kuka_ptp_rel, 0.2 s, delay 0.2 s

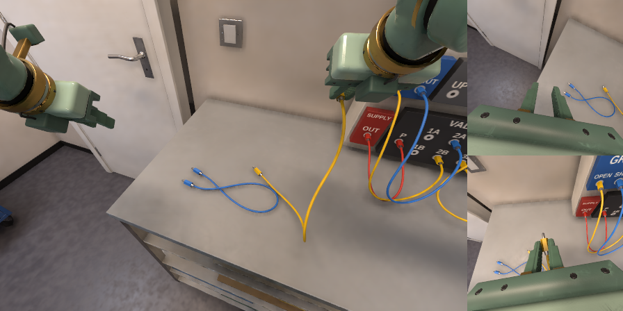R joints 136 47 -97 127 112 -107 121, 503 -192 1118, 65 -9 -75, -14 -99 0, 13. L joints 84 62 -49 130 109 -116 91, 503 269 1054, 58 -6 -82, -10 -99 0, 28. Torso joints 252. Base. Head 0 46. Camera 184 0 1287, 69 0 -72, 0 -100 0

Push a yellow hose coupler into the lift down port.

R: PTP_REL {A1 -1.25, A2 2.04, A3 -0.37, A4 0.10, A5 -0.50, A6 0.68, A7 -1.40}
R: GRIP(0.0)
L: PTP_REL {A1 -0.05, A2 0.07, A3 0.05, A4 0.02, A5 -0.01, A6 0.07, A7 -0.07}
